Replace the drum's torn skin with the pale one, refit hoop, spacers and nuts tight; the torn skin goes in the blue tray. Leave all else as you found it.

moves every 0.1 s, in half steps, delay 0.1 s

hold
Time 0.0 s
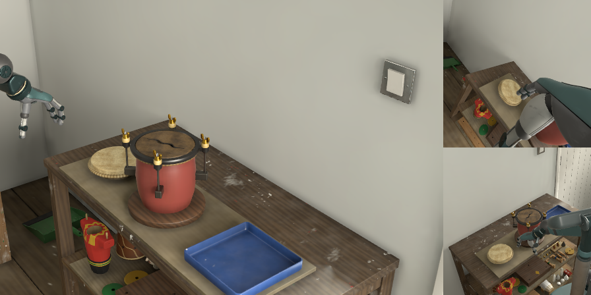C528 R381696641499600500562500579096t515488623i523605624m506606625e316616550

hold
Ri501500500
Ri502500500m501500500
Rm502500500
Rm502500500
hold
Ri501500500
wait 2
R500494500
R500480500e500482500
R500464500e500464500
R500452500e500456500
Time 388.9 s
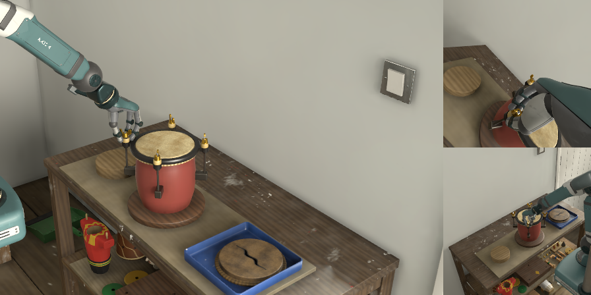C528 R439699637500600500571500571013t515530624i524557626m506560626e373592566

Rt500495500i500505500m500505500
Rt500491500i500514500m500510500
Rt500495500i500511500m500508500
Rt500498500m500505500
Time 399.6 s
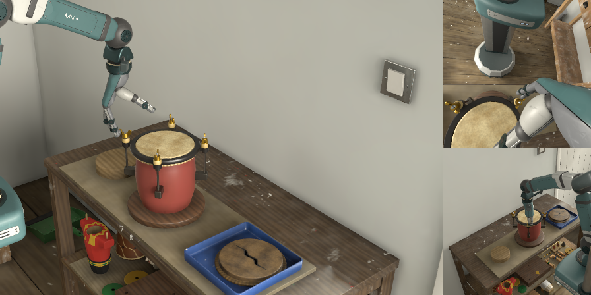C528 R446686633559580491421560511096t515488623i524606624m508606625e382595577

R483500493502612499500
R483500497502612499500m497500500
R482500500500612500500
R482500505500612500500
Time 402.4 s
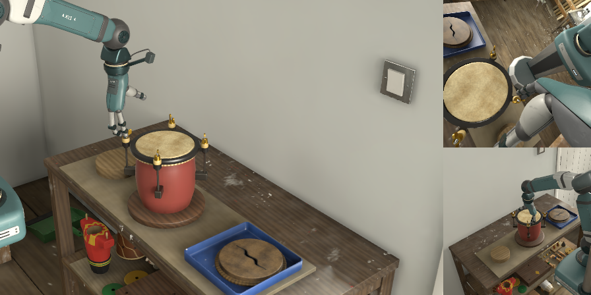C528 R444686642531580552460561431096t515488623i524606624m506606625e381594575

R482472505500428500500
R476474506500404500500
R471486506500390500500m501500500
R470496502500386500500
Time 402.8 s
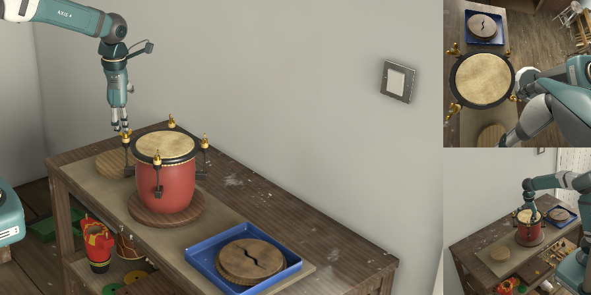C528 R440682643503580560496560420096t515488623i524606624m505606625e379593573

R468498494500386500500
R469500487500386500500
R473500482500386500500
R479500477500386500500
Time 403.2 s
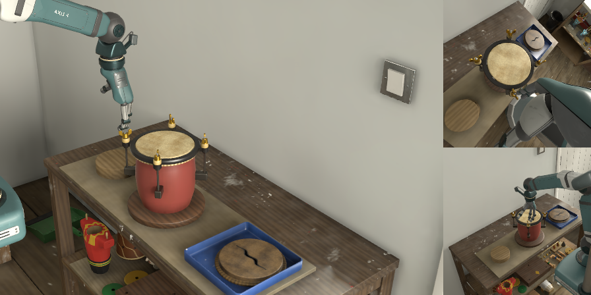C528 R431681642457580542557560445096t515488623i524606624m506606625e378593571

R484500472500386500500
R490500467500386500500
R496500466500384500500
R503498467500386500500
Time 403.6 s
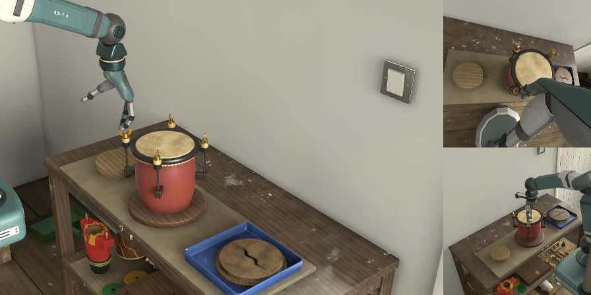C528 R427681634440580495580560507096t515488623i524606624m506606625e377593571

R510498468500386500500
R517500471498384501500
R523500475498386501500
R528500481500386500500
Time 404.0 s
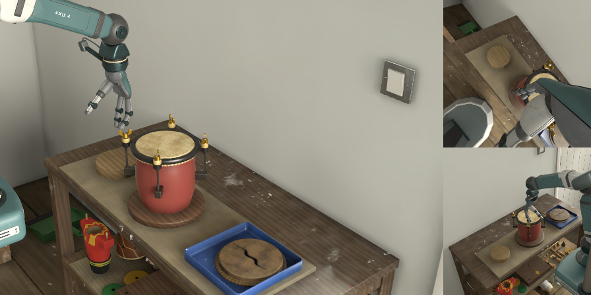C528 R429681626465580451546560565096t515488623i524606624m506606625e378593571

R531500486500386500500
R532500493500386500500
R533500499500386500500
R533500508500386500500
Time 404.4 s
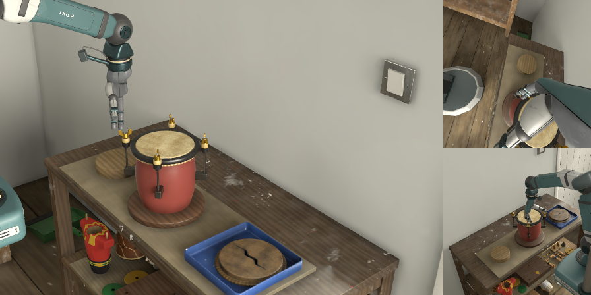C528 R438681622514580442481560578096t515488623i524606624m506606625e380593572

R530500514500386500500
R526500520500384500500
R522500525500384500500
R515504529500386500500
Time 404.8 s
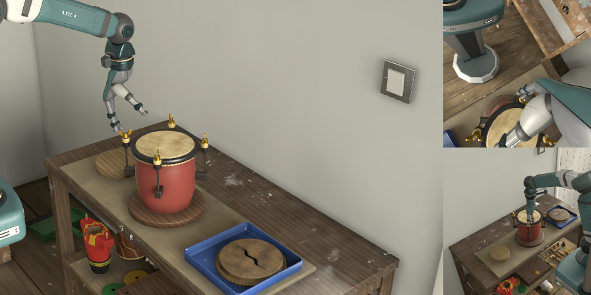C528 R446681626554580473429560536096t515488623i524606624m506606625e381594573

R509510531500388500500
R504520529500396500500
R498526526500410500500
R497518515500446500500
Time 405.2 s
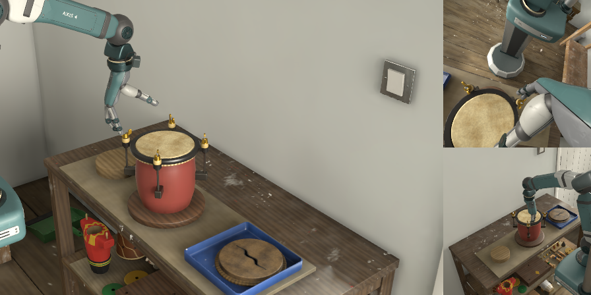C528 R448683634556580521425560472096t515488623i524606624m506606625e381594575

R498506505500480500500
hold
hold
R496500497500546500500
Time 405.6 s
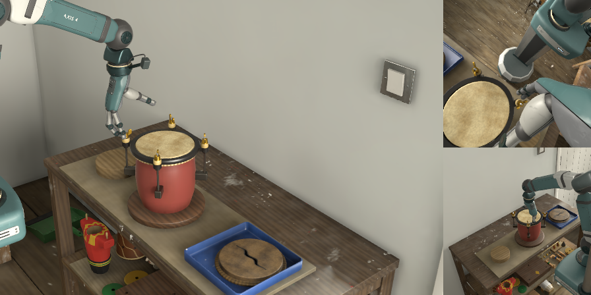C528 R448686637549580534434560454096t515488623i524606624m506606625e382594575

R492500493500592500500
R488500490500608500500
R488500486500610500500
R486500487500612500500
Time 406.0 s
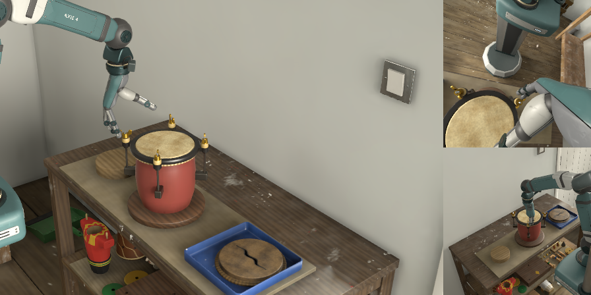C528 R447686634560580504420560494096t515488623i524606624m507606625e382595576

R484500490500612500500
R481500494500612500500
R482500496502612499500m498500500
R482500500502612499500
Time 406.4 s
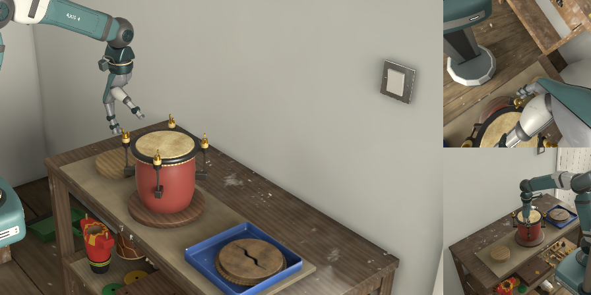C528 R442686630543580458442560555096t515488623i524606624m507606625e383595578

R482500505500612500500
R484502508500612500500
R488502511500612500500m497500500
R488500513500612500500
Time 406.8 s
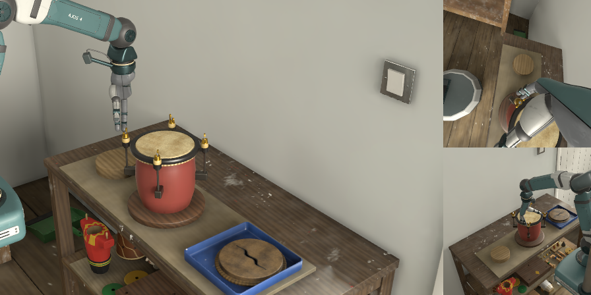C528 R436686630498580440502560580096t515488623i524606624m507607625e384595578

R489500514502612499500
R494500514502612499500
R497500515500612500500m498499500
R502500517500612500500
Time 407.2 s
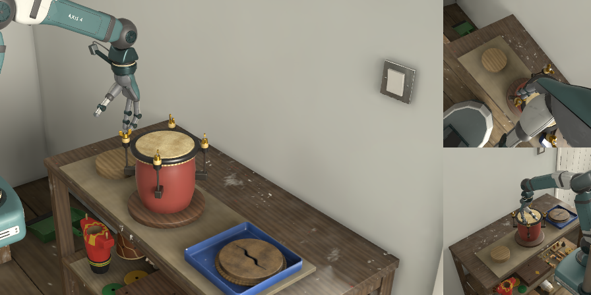C528 R433686634454580461561560552096t515488623i524606624m506607625e384595577

R504500516500612500500
R507500514500612500500
R509500513500612500500
R512500510500612500500
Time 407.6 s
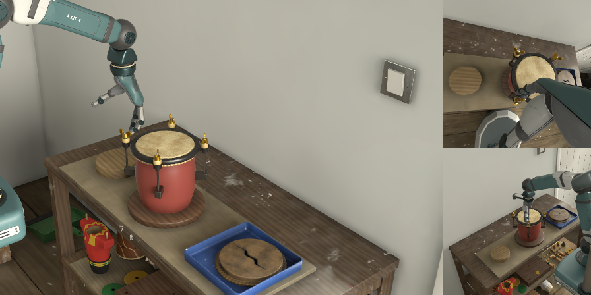C528 R433686640440580508579560490096t515488623i524606624m506607625e383595576

R513500507500612500500
R513500504500612500500m499499501
R515500503500612500500
R515500499498610501500
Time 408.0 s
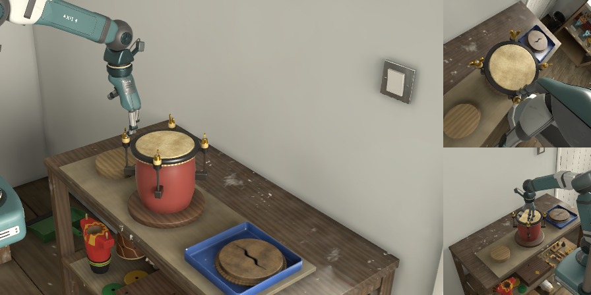C528 R437686644466580550545560434096t515488623i524606624m506607625e381594575

R514500497499612503500
R513502495500612500500
R512502494500604500500m498499500
R506500495500566500500
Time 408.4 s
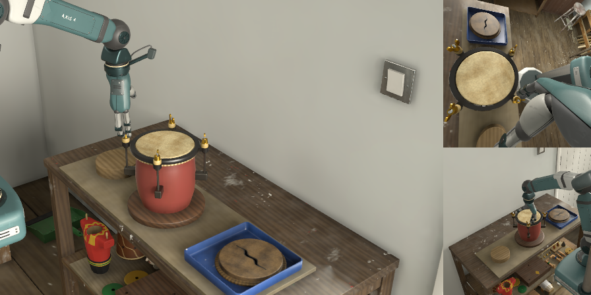C528 R443686643514580559482561423096t515488623i524606624m507606626e381594575

hold
hold
R499500503498500501500
Rm498499499
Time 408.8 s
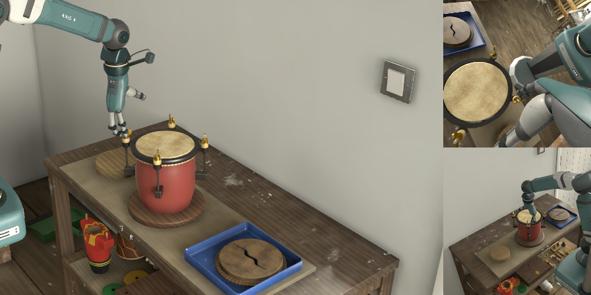C528 R444686642530580552460561431096t515488623i524606624m506606626e381594575

hold
hold
R490486503500462500500m499499500
R480474506500424500500
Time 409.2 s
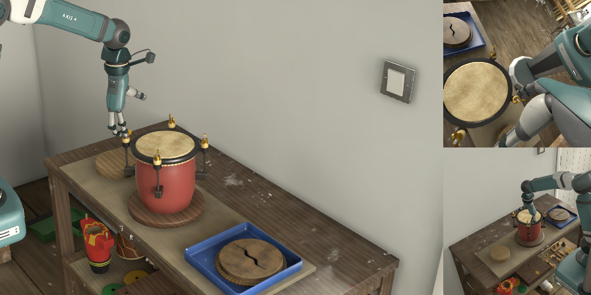C528 R444686642530580552460560431096t515488623i524606624m506607625e381594576

R473474505500402500500
R471484504500390500500m501500501
R469496500500386500500
R469500496500386500500
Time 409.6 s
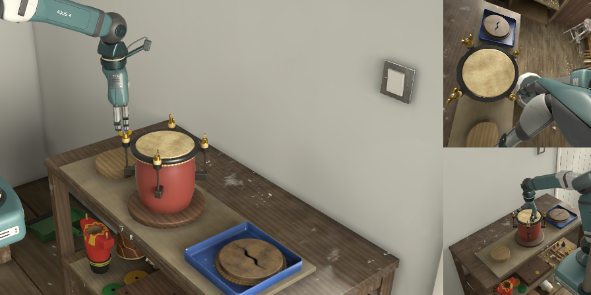C528 R437681644490580559513560421096t515488623i524606624m505606625e379593573

R471498488500386500500
R473498482500386500500
R478500475500384500500
R483500471500384500500
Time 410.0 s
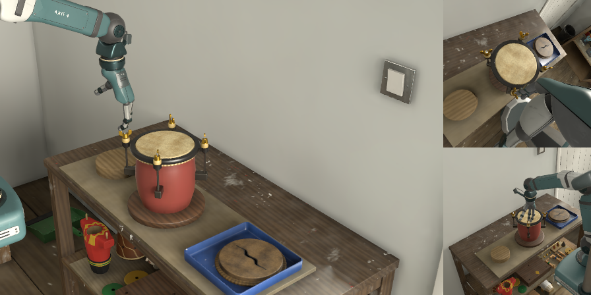C528 R429681640449580532568560458096t515488623i524606624m506606626e378593571

R491500469500386500500
R496500466500386500500
R503500467500386500500
R510500468500386500500
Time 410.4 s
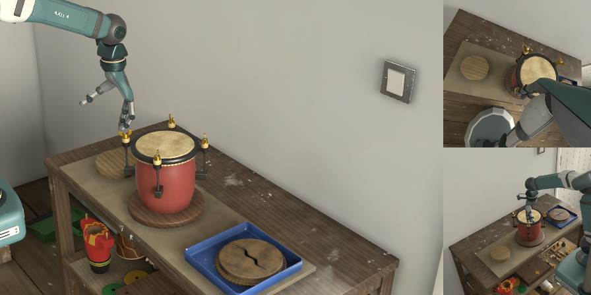C528 R427681632443580482576560524096t515488623i524606624m506606626e378593571

R517500471500386500500
R523500475500386500500
R528500481500384500500
R531500486500384500500
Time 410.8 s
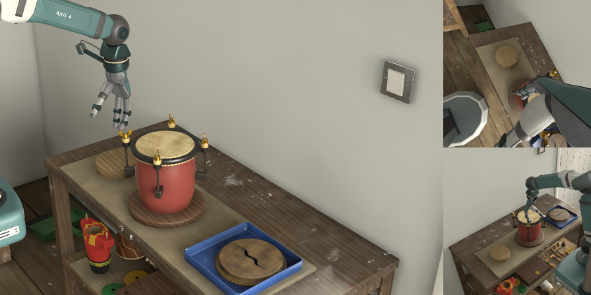C528 R430681625470580448540560570096t515488623i524606624m506606626e378593571

R533500494498386501500
R533500499498386501500
R530500507500386500500
R530500514500386500500
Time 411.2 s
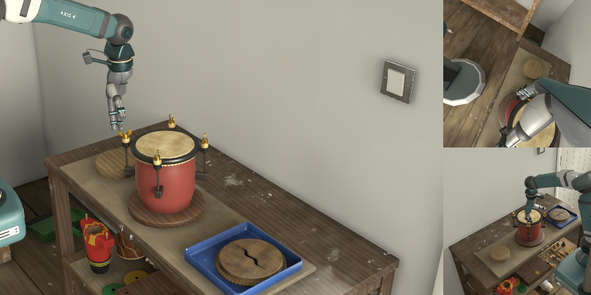C528 R440681622526580446465560572096t515488623i524606624m506606626e380593573

R526500520500386500500
R522500525500386500500
R515504529500384500500
R509508531500388500500
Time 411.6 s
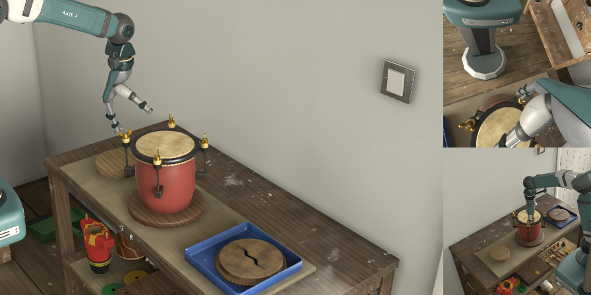C528 R447681628558580485423560520096t515488623i524606624m506606626e381594574

R504520529500396500500
R498526526500410500500
R497518515502446499500
R498506505502480499500
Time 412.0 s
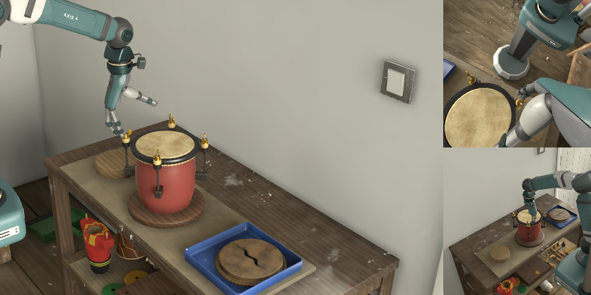C528 R448685636552580529430560461096t515488623i524606624m506606626e382594575

hold
hold
R496500497500546500500
R492500493500592500500
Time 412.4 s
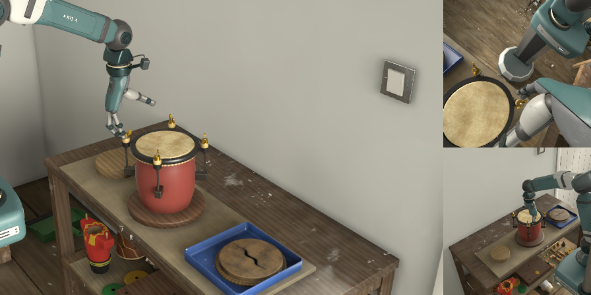C528 R448686637550580534434560455096t515488623i524606624m506606626e382594575

R488502490500608500500
R489500488500610500500
R486500487500612500500m499501499
R484500490500612500500m498501499
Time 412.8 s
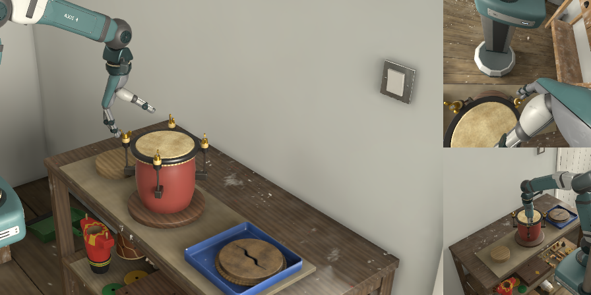C528 R446686633560580492421560511096t515488623i524606624m508606626e382595577

R483500493500612500500
R482500496500612500500
R482500500500612500500m498501500
R482500505500612500500
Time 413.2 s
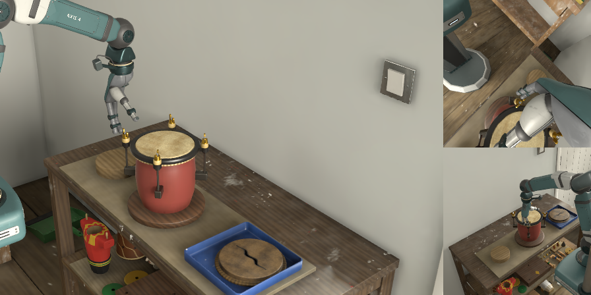C528 R441686629534580450455560566096t515488623i524606624m507606625e383595578

R484500508502612499500
R485500510502612499500m497501500
R488500513500612500500
R492500515500612500500
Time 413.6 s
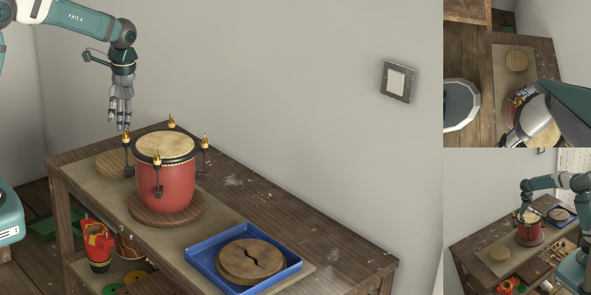C528 R435686631486580442519560578096t515488623i524606624m507607625e384595578

R495502516500612500500m498500501
R497500517502610499500
R500500518500612500500m498500501
R504500516500612500500m498499500
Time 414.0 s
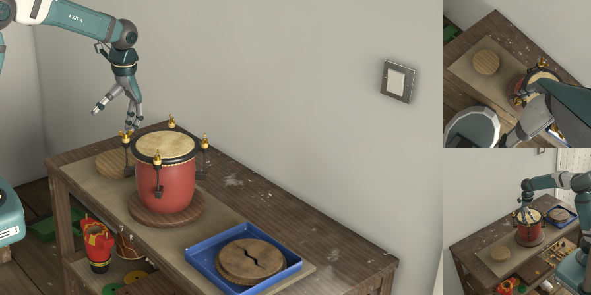C528 R432686636447580471570560538096t515488623i524606624m506607626e384595577

R507502514500612500500
R508502512500612500500
R512500510500612500500
R513500509500612500500
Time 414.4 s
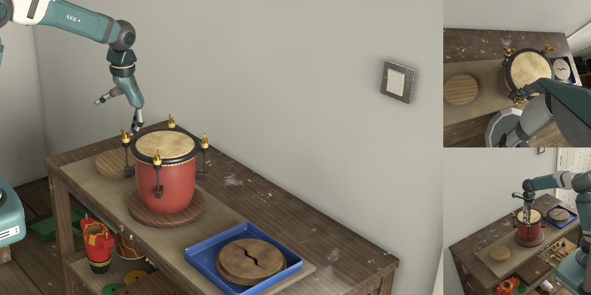C528 R433686641442580514578560482096t515488623i524606624m506607625e382594576

R514500506500612500500
R514500502500612500500
R515500499498612501500
R514500497499612503500
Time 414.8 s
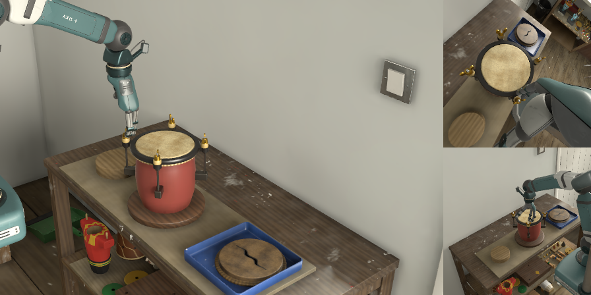C528 R439686644477580556531560427096t515488623i524606624m506606625e381594575

R513502495500612500500
R512500492500604500500
R506500495500566500500
Rm499499500
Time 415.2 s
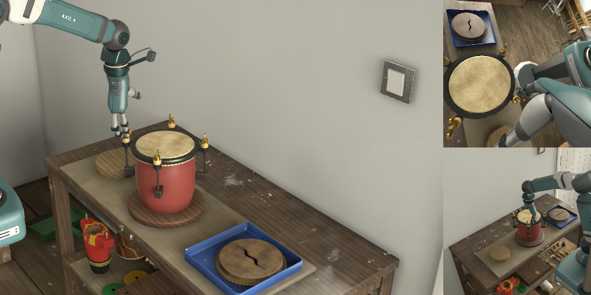C528 R444686642525580555468561427096t515488623i524606624m506607625e381594575

R498500501498504501500
hold
R501500502500500500500
R498498501500494500500
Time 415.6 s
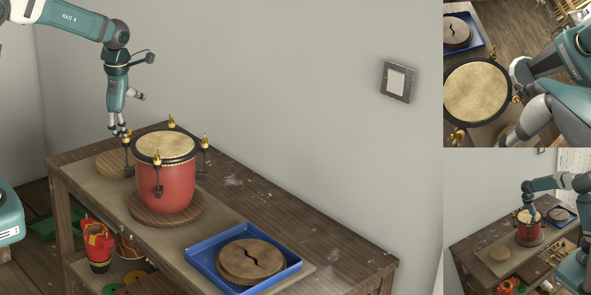C528 R444686642530580552460560431096t515488623i524606624m506607625e381594576

R493486504500464500500
R486474507500430500500m499498500
R480476513500406500500
R479486520500396500500m501500500
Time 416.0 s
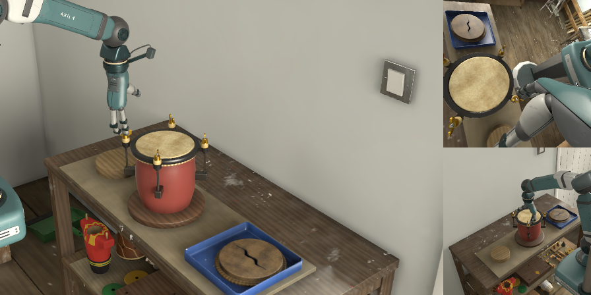C528 R442683643515580558480560423096t515488623i524606624m505606625e380594574

R478494518500390500500
R477498512500388500500
R478500505502390499500
R480500501502390499500
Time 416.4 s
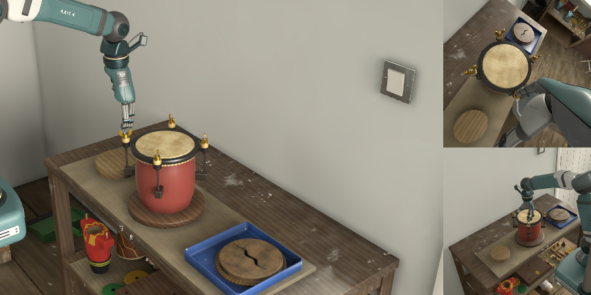C528 R436681647474580554535560428096t515488623i524606624m506606625e380594575

R486500494500390500500
R490500489500388500500
R495504482500390500500
R497508477500390500500
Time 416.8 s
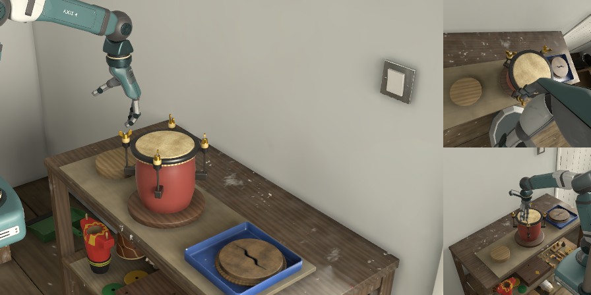C528 R431682644441580511579560485096t515488623i524606624m506606625e382594576

R500518473500398500500
R502528474500412500500
R505520484500448500500
R502508495500482500500
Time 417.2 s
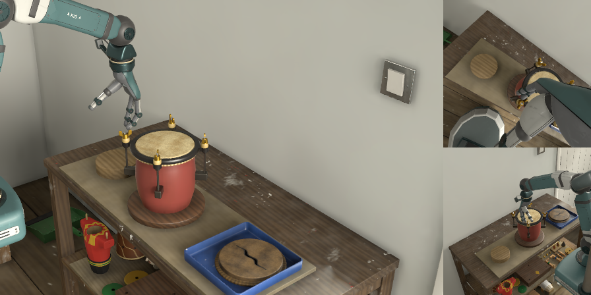C528 R431685637449580468567560543096t515488623i524606624m506606625e383595578

hold
hold
hold
hold
R504498500500536500500
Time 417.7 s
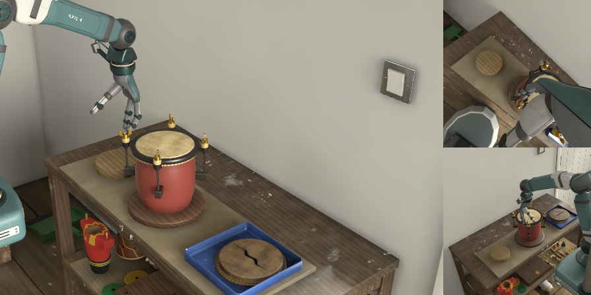C528 R431686636452580464564560548096t515488623i524606624m506606625e384595578

R507500501500570500500
R506500504500580500500
R505500506500580500500
R505500506500582500500
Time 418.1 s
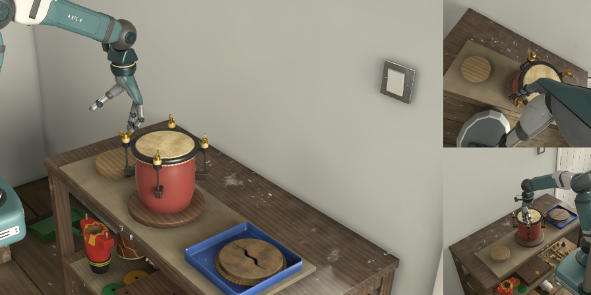C528 R432686638442580486578560519096t515488623i524606624m508606625e383595577

R507500505500580500500m498500500
R506500504500570500500m497500500
R504500503500560500500
R503500501498544501500
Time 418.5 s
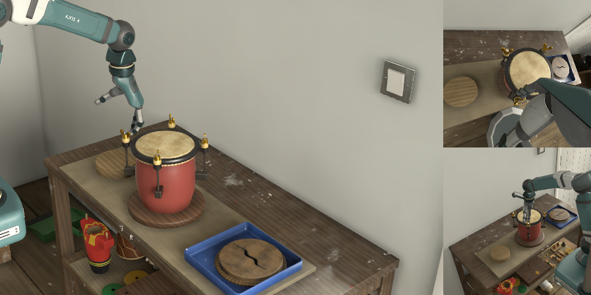C528 R434686641444580520576560474096t515488623i524606624m508606625e382594575

R502502499498530501500m496500500
R499502498498516501500
Rm495500500
hold
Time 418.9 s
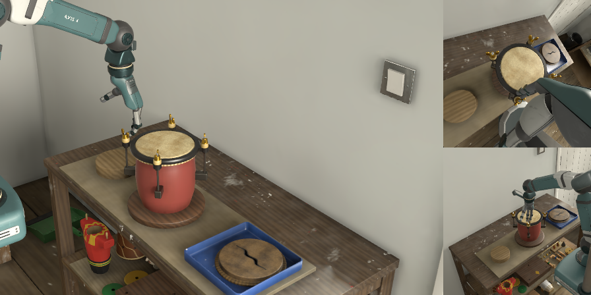C528 R435686642450580533568560457096t515488623i524606624m508606625e382594575

hold
Rm495499501
R501492497m495499501
R507474501498502501500m494499501
